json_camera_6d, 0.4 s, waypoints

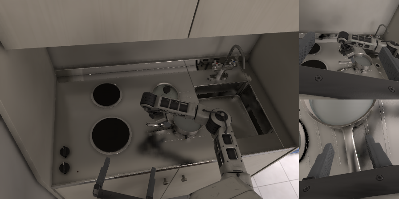R 81 94 1112, 41 42 81, 21 82 -54, 55. L -51 178 594, 18 -75 64, 98 20 -3, 110. Camera 1039, 9 -56 -82
{"right": {"position": [0.081, 0.094, 1.112], "rotation": [0.887, -0.391, -0.247, 0.211, 0.817, -0.537], "gripper": 0.055}, "left": {"position": [-0.051, 0.178, 0.594], "rotation": [0.105, -0.634, -0.766, 0.978, 0.204, -0.034], "gripper": 0.110}}

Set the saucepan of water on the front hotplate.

{"right": {"position": [0.099, 0.121, 1.165], "rotation": [0.887, -0.388, -0.251, 0.204, 0.817, -0.540], "gripper": 0.045}, "left": {"position": [-0.051, 0.178, 0.595], "rotation": [0.106, -0.634, -0.766, 0.978, 0.204, -0.034], "gripper": 0.110}}
